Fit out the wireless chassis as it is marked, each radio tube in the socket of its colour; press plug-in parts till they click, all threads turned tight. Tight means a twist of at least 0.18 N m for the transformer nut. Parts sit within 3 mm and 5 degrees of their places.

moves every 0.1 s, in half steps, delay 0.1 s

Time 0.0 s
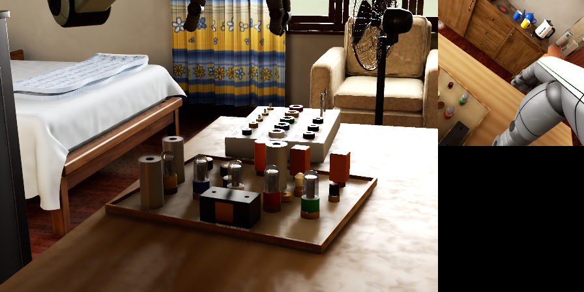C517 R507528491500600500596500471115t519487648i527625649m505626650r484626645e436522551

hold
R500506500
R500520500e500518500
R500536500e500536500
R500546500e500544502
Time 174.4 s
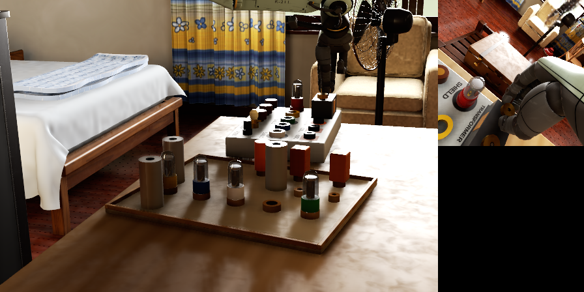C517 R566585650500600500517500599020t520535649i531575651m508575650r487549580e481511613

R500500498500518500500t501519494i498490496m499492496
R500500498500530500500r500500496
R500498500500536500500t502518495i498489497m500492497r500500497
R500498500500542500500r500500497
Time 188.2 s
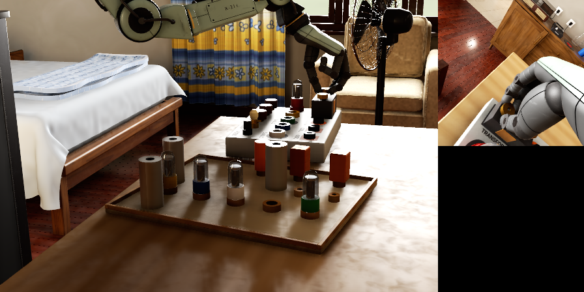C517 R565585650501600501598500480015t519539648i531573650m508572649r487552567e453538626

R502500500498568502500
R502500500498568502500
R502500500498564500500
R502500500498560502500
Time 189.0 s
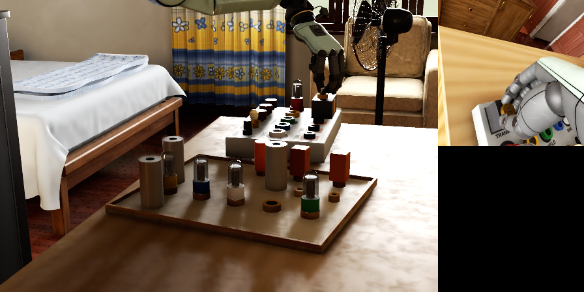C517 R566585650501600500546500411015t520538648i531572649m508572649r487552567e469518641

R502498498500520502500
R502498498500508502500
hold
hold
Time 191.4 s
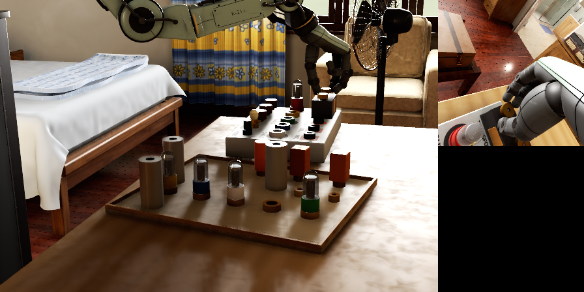C517 R566584649501600499591500542029t520532649i531580650m508580649r487548579e456537618

R502500498502436502500
R502500498502436502500
R500500500500438502500
R500498500500442502500t500503500i500497500m500499501
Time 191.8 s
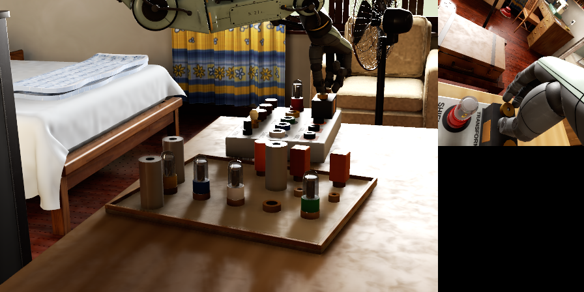C517 R566585649501600500560500580029t520532649i531580650m508580649r487548580e466529615

R500498500502454502500t500505500i500494500m500496501
R500498500502466500500t500505500m500495500
R500498498500470500500t500501500i499498500m500498500
R502498500500472500500t500506499i499496499m500497499r500500499
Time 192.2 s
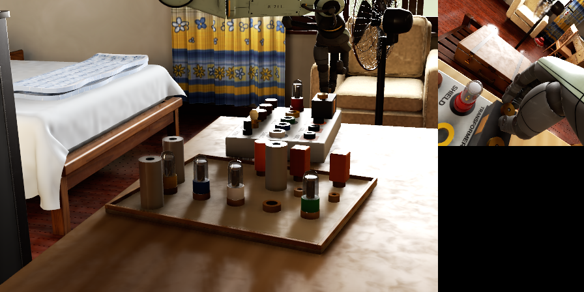C517 R566585649501600500528499596021t520536649i531575650m508577650r487548580e477517613

R500498500500478502500t501511497i499493498m499495498r500500496
R500500498500488500500t501512497
R500500500500502500500t501513496i499492498m500495498r500500496
R500500500500518500500t500512496m500496498r500500497
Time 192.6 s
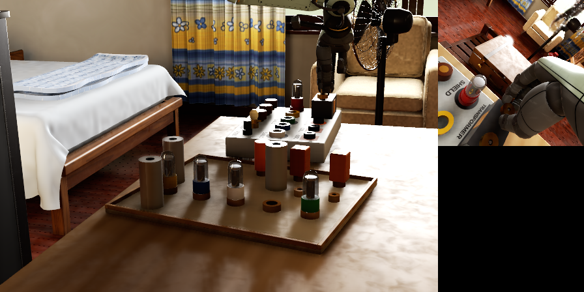C517 R566585649500600500512500599018t520538649i531575650m508575649r487548577e484507613

R500500500500526500500r500500497
R500500500500528500500t500511497i499493498r500501497
R500500500500530500500t502511497r500501497
R500500500500536500500t502512496m500495498r500501497
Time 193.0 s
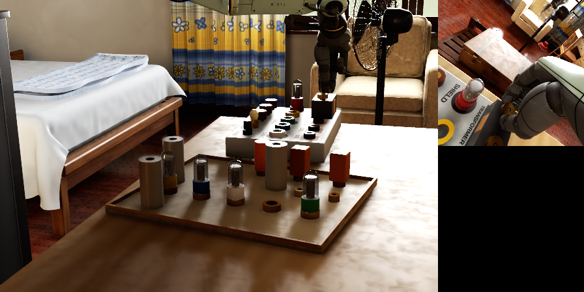C517 R566585649500600500528500596017t519538648i531574650m508575649r487549573e477517613

R500500500500546500500t502512497r500501497
R500500500500554500500
R500500500498560498500t503513496i498493497r500501498
R500500502498562498500t503516495i498491497m500494498r500502499
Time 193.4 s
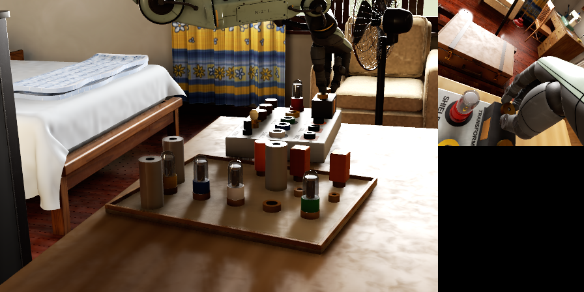C517 R566585649500600501559500581017t519538648i532574650m508575649r487550569e466529614

R500500500500562500500t503517495m500493498
R500500500500562500500t503518494i498490497m500493497
R502500500500562500500
R502498502500562500500
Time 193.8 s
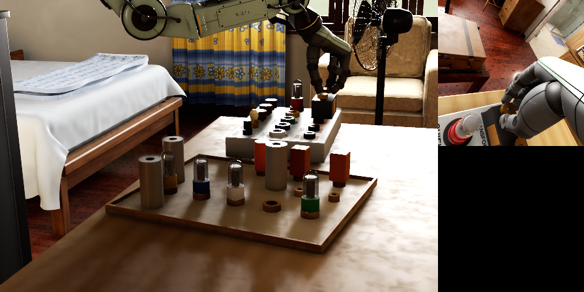C517 R565585649500600500590500544016t519539648i532574650m508574649r487552568e456537618

R500498502498562498500
R502498500498562498500
R502498500500560500500
R502498500500562500500
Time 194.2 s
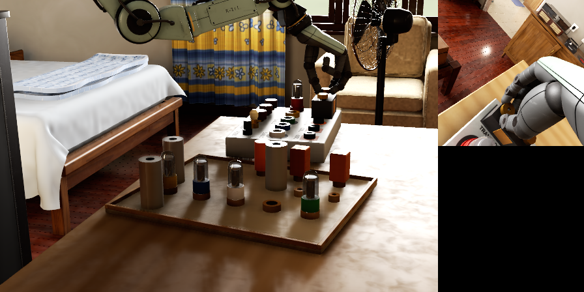C517 R565585650501600500600499498016t519538648i531573650m508574649r487552568e452539623

R502498500498564500500
R502498500498566502500
R502498500498568502500
R502498500498568500500
